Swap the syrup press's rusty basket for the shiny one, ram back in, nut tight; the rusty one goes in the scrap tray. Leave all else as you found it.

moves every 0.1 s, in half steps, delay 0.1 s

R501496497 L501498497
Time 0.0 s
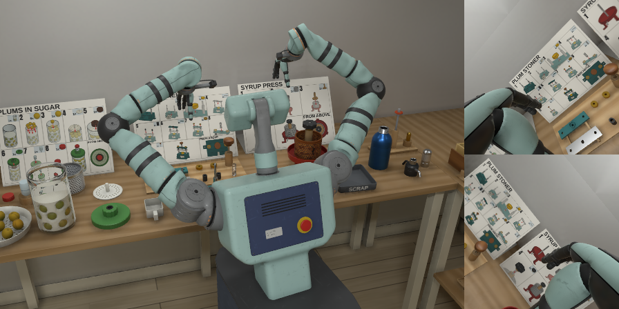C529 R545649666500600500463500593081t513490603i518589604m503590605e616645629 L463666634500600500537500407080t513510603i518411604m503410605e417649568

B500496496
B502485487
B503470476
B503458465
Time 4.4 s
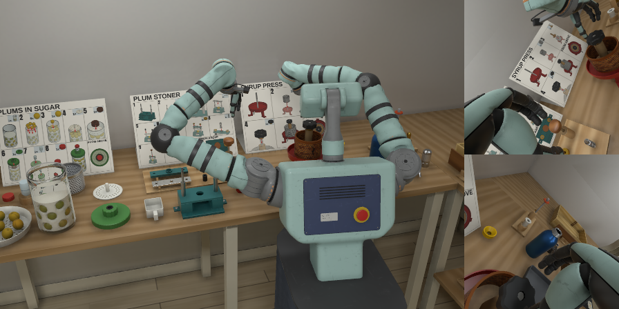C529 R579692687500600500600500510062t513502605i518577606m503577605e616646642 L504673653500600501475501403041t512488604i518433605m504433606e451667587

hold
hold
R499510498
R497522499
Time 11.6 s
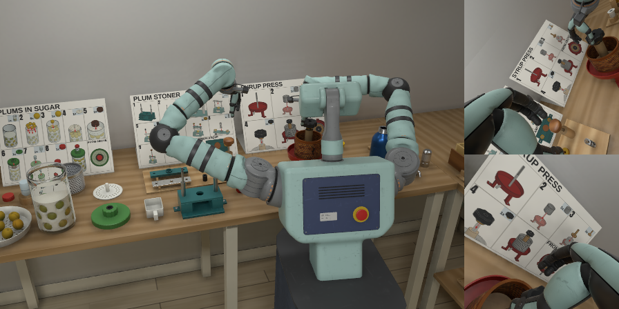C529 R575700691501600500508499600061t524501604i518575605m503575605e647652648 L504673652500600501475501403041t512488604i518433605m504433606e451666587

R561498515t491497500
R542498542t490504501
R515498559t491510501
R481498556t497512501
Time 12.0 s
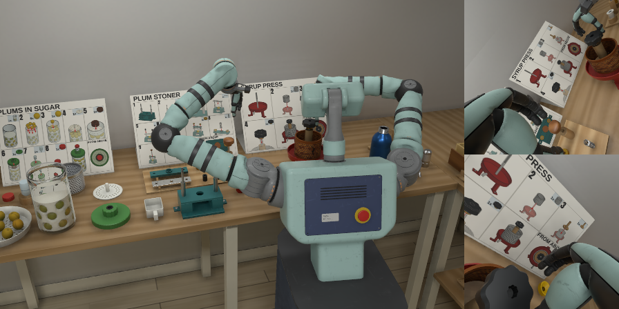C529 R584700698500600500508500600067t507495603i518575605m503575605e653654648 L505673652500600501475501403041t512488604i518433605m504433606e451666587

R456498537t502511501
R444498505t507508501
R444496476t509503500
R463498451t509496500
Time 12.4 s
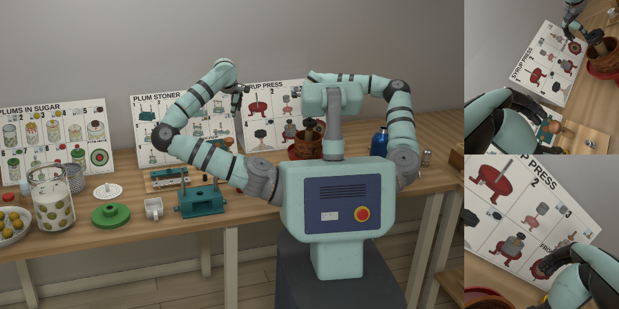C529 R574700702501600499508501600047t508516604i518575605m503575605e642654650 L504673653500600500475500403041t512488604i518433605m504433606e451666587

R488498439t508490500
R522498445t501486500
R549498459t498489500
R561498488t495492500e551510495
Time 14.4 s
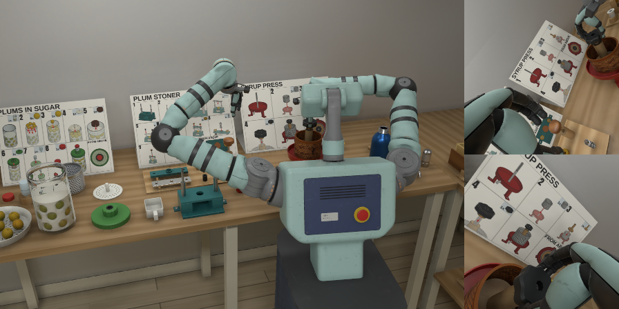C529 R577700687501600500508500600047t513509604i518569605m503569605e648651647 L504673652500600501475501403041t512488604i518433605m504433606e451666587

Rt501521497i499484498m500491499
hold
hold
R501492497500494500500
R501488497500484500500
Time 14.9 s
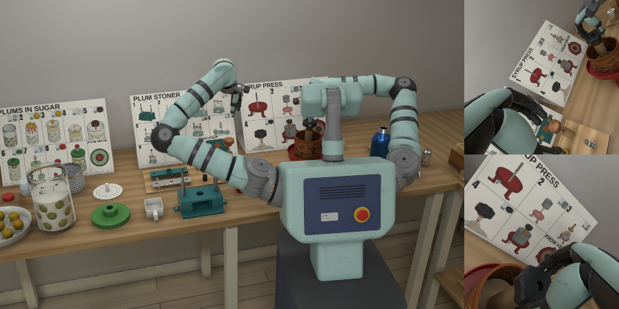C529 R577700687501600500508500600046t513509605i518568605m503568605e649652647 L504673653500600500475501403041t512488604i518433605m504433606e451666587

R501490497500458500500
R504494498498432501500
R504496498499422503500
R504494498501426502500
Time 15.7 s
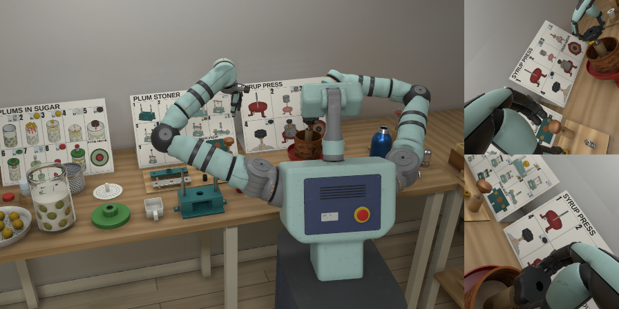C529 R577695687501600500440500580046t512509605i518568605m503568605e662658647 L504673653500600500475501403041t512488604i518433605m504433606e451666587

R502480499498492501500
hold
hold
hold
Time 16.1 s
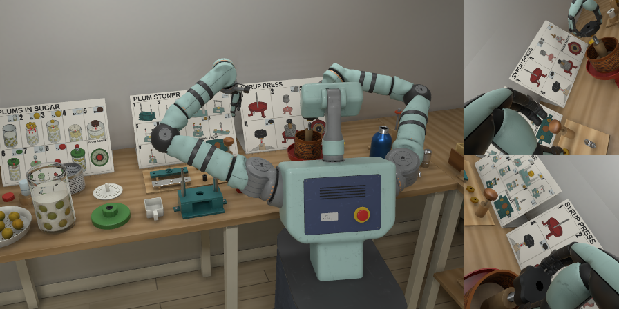C529 R577692687500600499436501577046t512509605i518568605m503568605e662658647 L504673653500600500475500403041t512488604i518433605m504433606e451666587

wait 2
R501496497
R500496496
hold
R501496497
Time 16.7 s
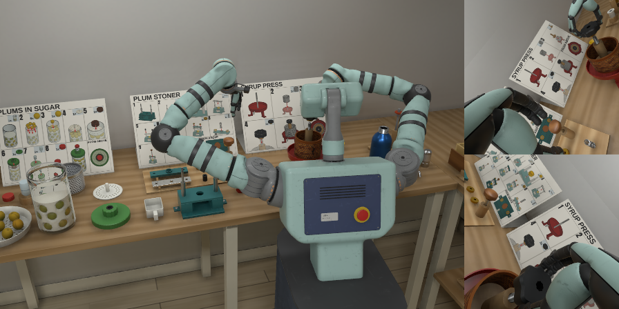C529 R576692687500600499437501577046t512509605i518568605m503568605e662658647 L504673653500600500475501403041t512488604i518433605m504433606e451666587

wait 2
R512474497500504500500
R526456494500508500500 L506496499t500497500i500503500m500504499
R559460489502516499500 L522500509498502501500t500492500i500508500m500509499
R593472486502526499500 L544506523t500494501i500507501m500506500
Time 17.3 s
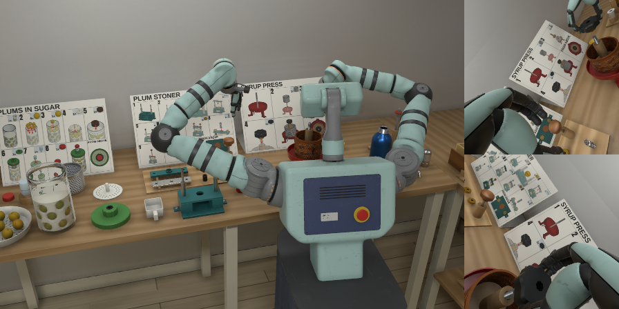C529 R580686686501600500440501580046t512509605i518568605m503568605e666655643 L505673653500600500475500403039t512487604i518435605m504435605e451666589

R611480486500532500500 L569510538496502502500t501492500i500504500m500502500
R613484485498532501500 L585512548495502503500t500501500m500501500
R613486485500532500500 L591514551496502502500t500496500i500505500m500505500
R612486484499534498500 L594514552497504499500t500497500i500505500m500505500
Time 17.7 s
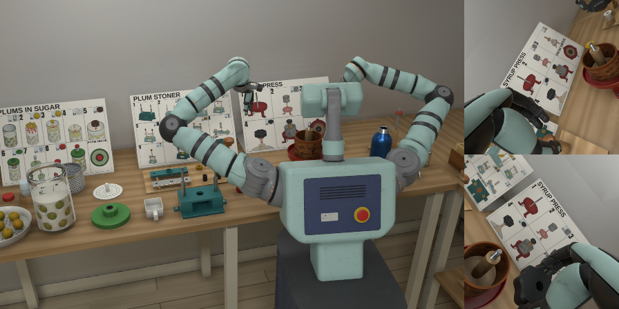C529 R604682684500600500460500592046t512509605i518568605m503568605e682656632 L520676662499600496473496404027t513481604i518440605m504440605e460664608

R611484482499534498500 L594516552496504500500m500504500
R611484482499532498500 L592516553496502502500t500495499i500504499m500502499
R612484484499532498500 L593516555498502501500t501485496i500510497m500505498
R612484484499534498500 L595516554498504501500t500499500i500502500m500501500
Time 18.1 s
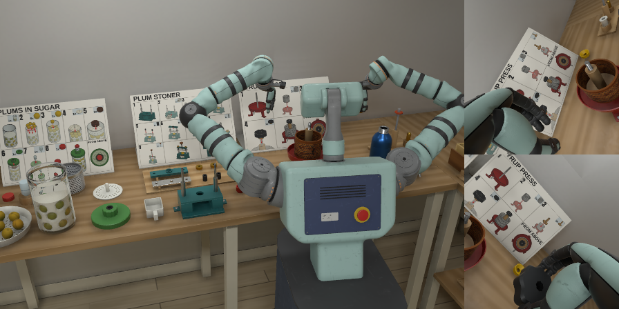C529 R628680681500600500484500599046t512509605i518568605m503568605e695660619 L541680675498600492471492405017t513476604i518446605m504445605e476662626

R609486483499534498500 L592516553498504501500t501493498i500505498m500503499
R609484483499534498500 L591516554498502501500t499507502i500494501m500498501
R608484483499532498500 L592516553497502499500i500495501
R599486485499530498500 L591516551497504499500
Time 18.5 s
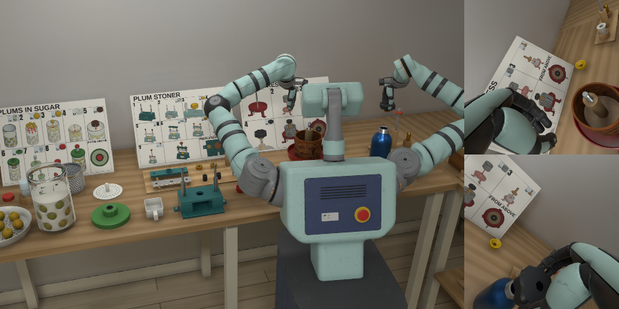C529 R653677678499600500509500600046t512509605i518568605m503568605e702665607 L562684687496599488469488406011t513472603i518449604m504447604e497663638

R578488487499524498500 L587518551498504501500i500498501
R553490490499516498500 L576522547498502501500
R528492493499510498500 L551528531
L522532514
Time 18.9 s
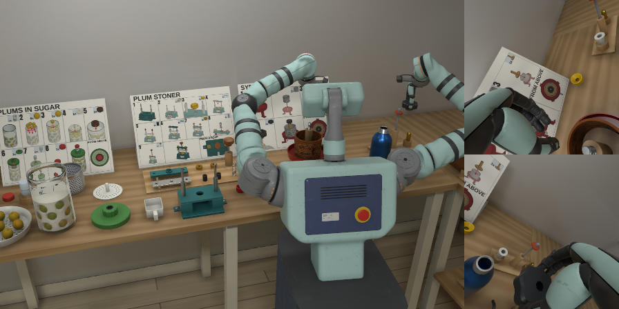C529 R669676676499600500525500597046t512509605i518568605m503568605e704668602 L580689698494599485467483407018t512476604i518445605m504446605e517666643

L504520503502502499500
hold
hold
hold
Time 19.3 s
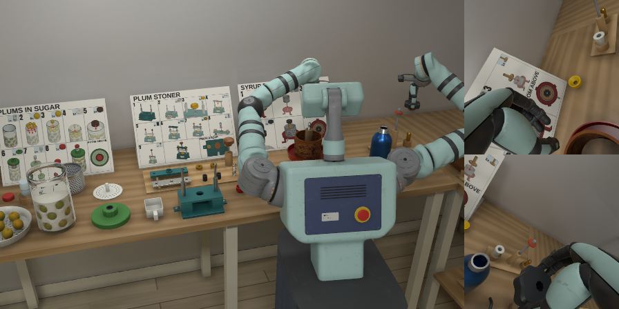C529 R669675676500600500526500597046t512509605i518568605m503568605e704668603 L582693699494599485467484407018t512476604i518445605m504446605e517668644

Rt502522496m501493498
hold
R495496498 L494498496
R495494498 L492498497
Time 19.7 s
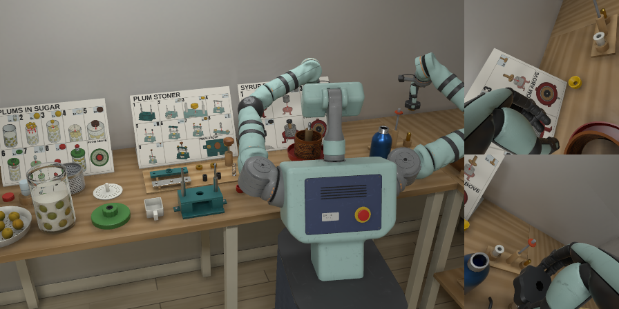C529 R669676676500600500526501597046t512509604i518568605m503568605e704668603 L582693699494599485467484407018t512476604i518445605m504446605e517668644

R495494498 L494496496
hold
hold
hold
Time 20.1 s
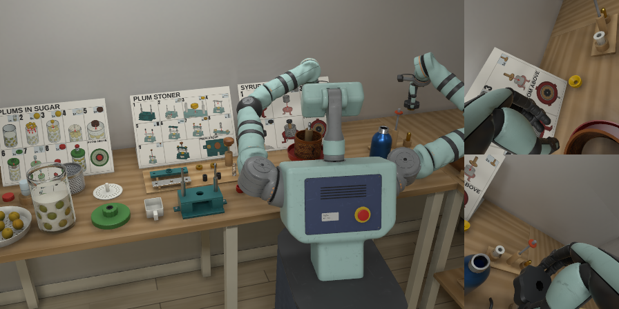C529 R668675676500600500526500597046t513509604i518568605m503568605e704668603 L581693699494599485467484407018t512476604i518445605m504446605e516668644

L498518496
L499542498
L497560499
L497572499
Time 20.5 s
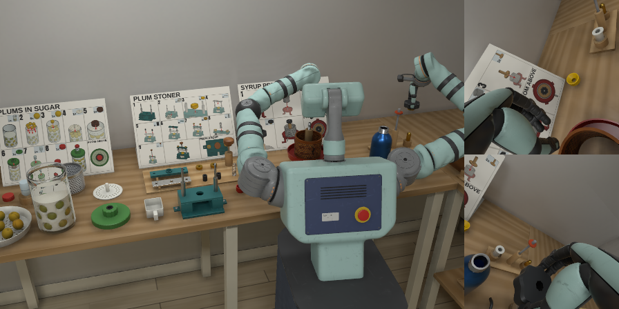C529 R668675676500600500526501597046t513509604i518568605m503568605e704668603 L581702699494599485467484407018t512476604i518445605m504446605e514673645

L499576498
L500572496t500497500i500503500m500502500
L498556496t500495500i500505500m500504500
L499540498t500495500i500506500m500504500
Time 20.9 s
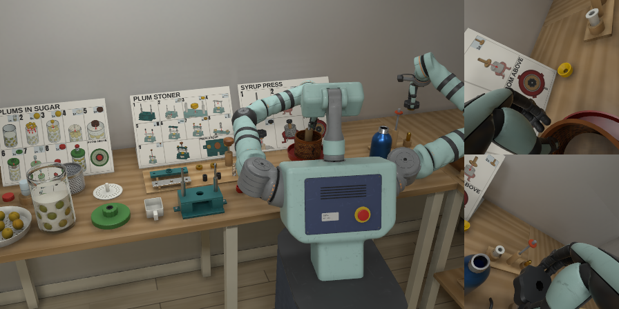C529 R668675676500600499526501597046t513509604i518568605m503568605e704668603 L582718699494599485467484407014t512474604i518447606m504447605e511681647

L498520496t500495500i500506500m500505500
Lt500495500i500506500m500505500
Li500506500m500505500
Lt500495500i500506500m500505500
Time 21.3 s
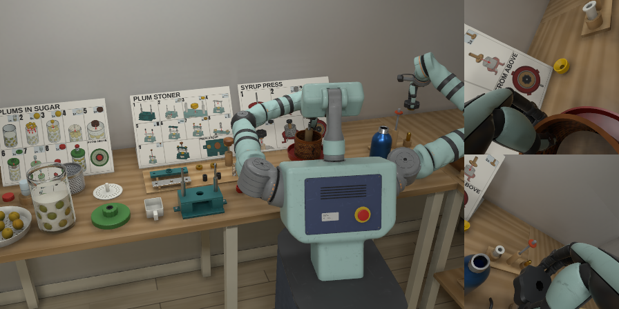C529 R668675676500600500526500597046t513509604i518568605m503568605e704668603 L582721699494599485467484407002t513469605i518454606m504453605e511683647

Lt500495500i500502499m500505500
Lt500498500i500503499m500501500
L498494496t501489495i499510496m500503498
L498480496t503478489i498515493m500505496
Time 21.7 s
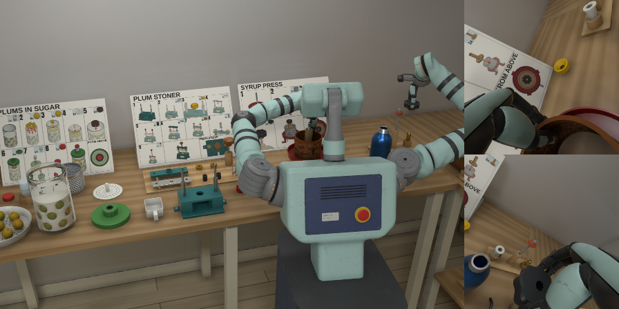C529 R668676676500600499526501597046t513509604i518568605m503568605e704668603 L582721699494599485467484407000t512468605i518457606m504456605e511683647

L498462496t504471484i498519490m500508495
L496442497t504470484
L496428497t504469484i496518491m501507497
L498422496i497520490
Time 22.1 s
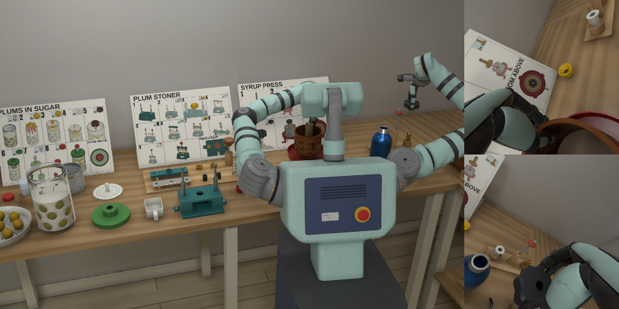C529 R668675676500600500526500597046t513509604i518568605m503568605e704668603 L581710699495599485467485407000t512467604i518457606m503457604e512677646

L499418498
L499416498
L498418496
L496422497
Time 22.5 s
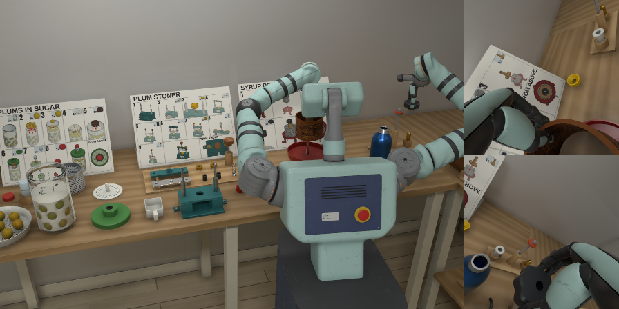C529 R668675676500600500526500597046t513509604i518568605m503568605e704668603 L582693699495599485466484407000t512466604i519458606m504457605e517668644

L496426497
L498438496500500500500
L498454496
L498474496
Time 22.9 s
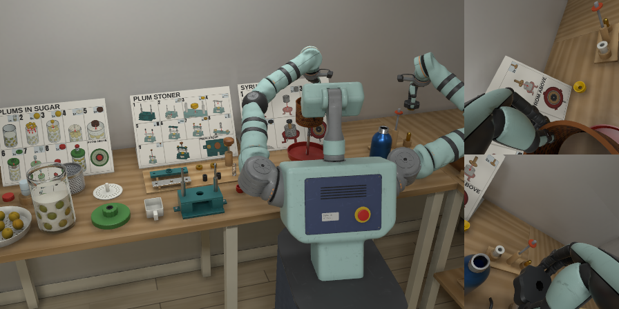C529 R668675676500600500526501597046t513509604i518568605m503568605e704668603 L582680700495599485467484407000t512466604i519458606m504456605e521662642

hold
Lt506471485m500509496
hold
hold
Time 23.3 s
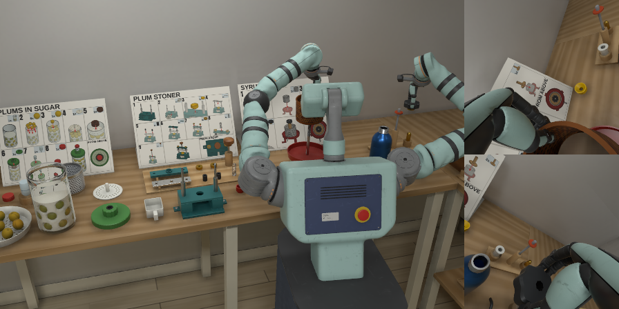C529 R668675676500600499526501597046t513509604i518568605m503568605e704668603 L582679700495599486467485407000t512466604i519458606m504456605e522661641

hold
L497496495
hold
hold
L515498481498502501500
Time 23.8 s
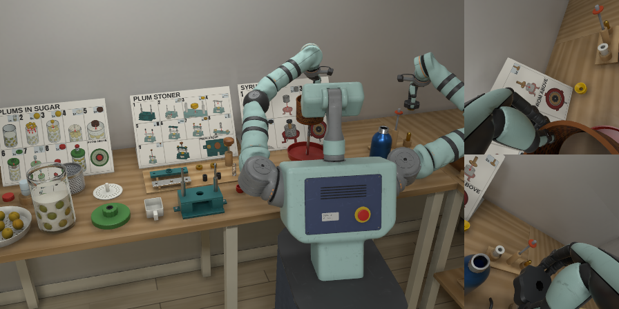C529 R668675676500600500526501597046t513509604i518568605m503568605e704668603 L582679699495599486467485407000t512467604i518458606m504457605e522661641

L539498466498504501500
L562498450500506500500
Rt503522497m500493499 L579498439500510500500
L589502432499512498500
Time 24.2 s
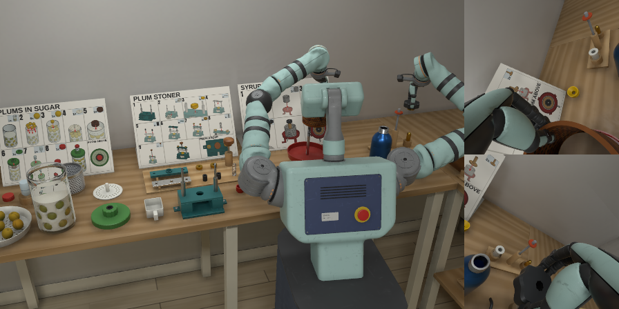C529 R668675676500600499526501597046t513509604i518568605m503568605e704668603 L592680692494599486463485408000t512467604i518458605m504457605e528660640

L592506429497512499500
L587518431498510501500t507470484m500509495
L579536437500510500500
L562556450499508498500
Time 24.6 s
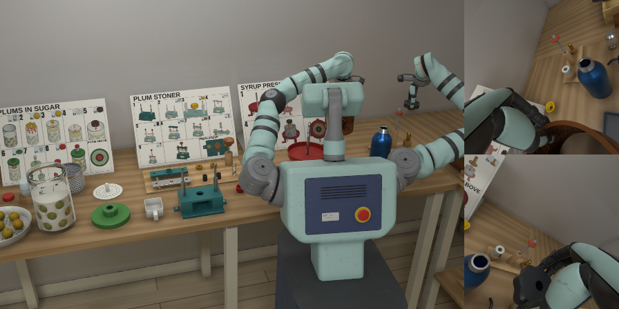C529 R669675676500600500526501597046t514509605i518568605m503568605e704668603 L613684677492599486456484412000t512467604i518458606m502457605e539660638

L546574462499506498500
L528584475
L515586484
Rt500522497 L505586491498502501500
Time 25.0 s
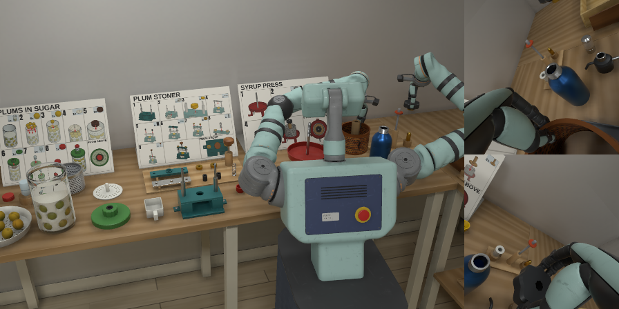C529 R668676676500600499526501597046t514509605i518568605m503568605e704668603 L622702671492599486452484414000t512467604i518458606m501458604e542669641

L500582496
L498566496
L496546497
L496522497
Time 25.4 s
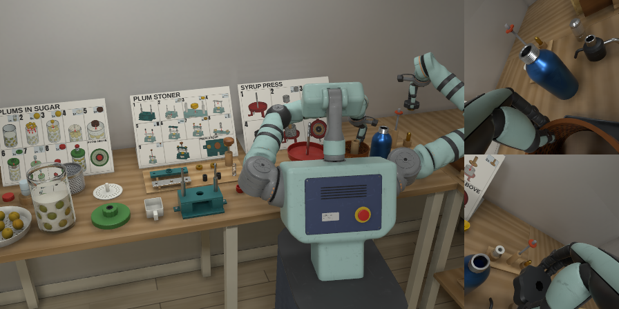C529 R668676676500600499526501597046t513509605i518568605m503568605e704668603 L623719670492599486451484414000t512467604i518458606m501458604e541677644

hold
hold
hold
hold
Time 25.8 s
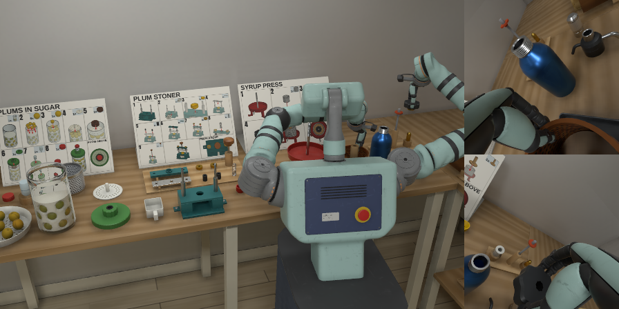C529 R668676676500600499526501597046t513509605i518568605m503568605e704668603 L623721670492599486451484414000t512467604i518458606m501458604e541678644

hold
L497494499
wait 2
L499512498t505470484
L499528498
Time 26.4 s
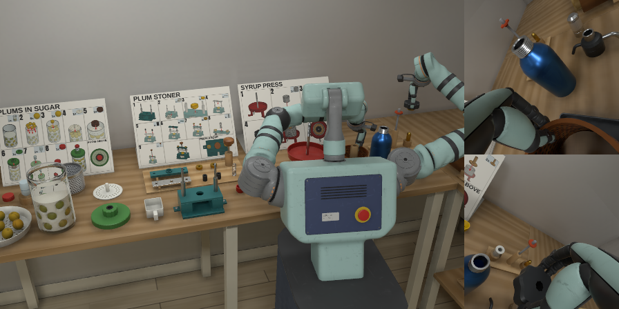C529 R668675676500600500526500597046t513509605i518568605m503568605e704668603 L623723670492599486451484414000t512467604i518458606m501458604e541679644

L496536497502500499500
L496536497
L498528496
L498522496t504476489i497516493m502507496
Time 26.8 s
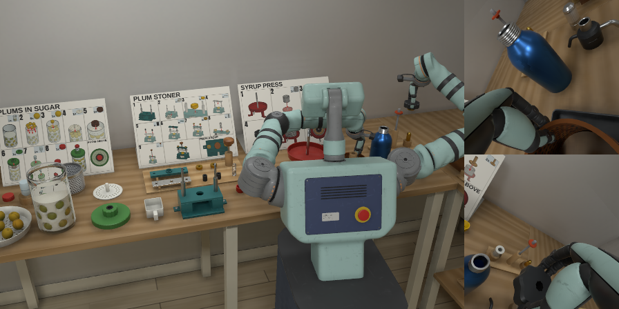C529 R668676676500600499526501597046t513509605i518568605m503568605e704668603 L623731670492599487451485414000t512467604i518458606m501458604e540684645

L498510496t501492497i499505498m501502499
L498500496t500501500i500499500m500499500
Lt500501500i500498501m500498500
Lt500501500i500497501m499498500
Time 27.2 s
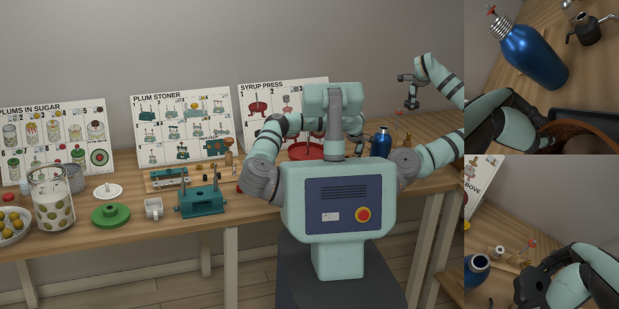C529 R668675676500600500526500597046t513509605i518568605m503568605e704668603 L623733670492599487451485414000t512470605i518458606m501457604e540685645

Lt500501499i500495501m499497500
Lt500504499i500492500m499494500
Lt501510499i500488500m501490500
Lt501508500i500490499
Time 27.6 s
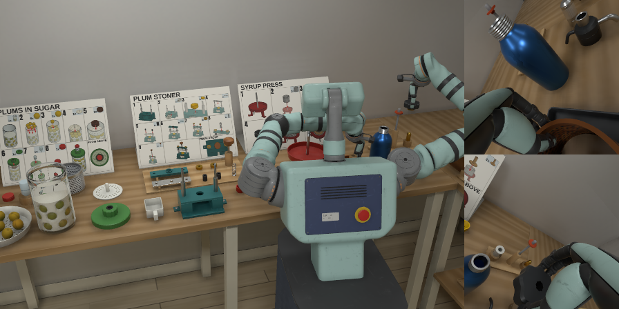C529 R668675676500600500526501597046t513509605i518568605m503568605e704668603 L623733670492599487451484414009t512473604i518451606m501451604e540685645

Lt501503500i500494499m502494501
L498490496m502498501
L498468496
L497440499i499500500
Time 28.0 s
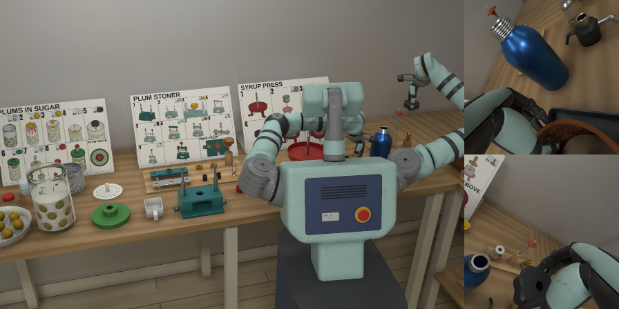C529 R668676676500600499526501597046t513509605i518568605m503568605e704668603 L623730670492599487451485414019t513477604i518445605m503445605e540683645

L497412499
L494390496
L483380497500498500500
L466382499500494500500
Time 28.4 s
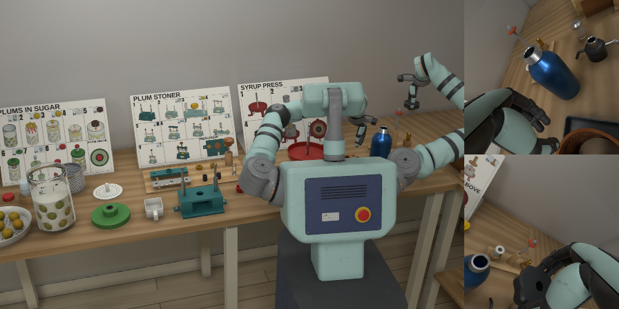C529 R668675676500600500526500597046t513509605i518568605m503568605e704668603 L621708670493599487452485414018t513476604i517445605m503446605e540671642

L437394497500488500500
L410416497500482500500
L388446499500478500500
L373472499500476500500
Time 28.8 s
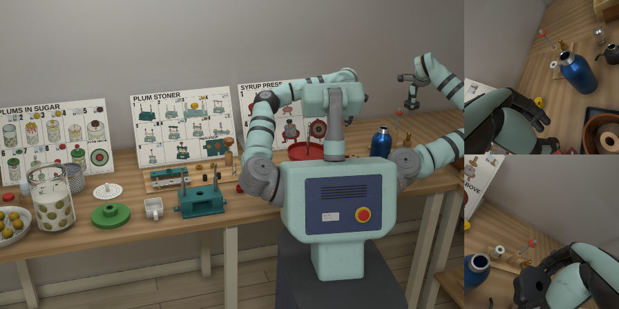C529 R668675676500600500526501597046t513509605i518568605m503568605e704668603 L603691670495599486463486408018t513476604i517445605m503446605e524659640

L367490500498474501500
L365502501496474502500
L364506499496474502500
L364506499499474503500
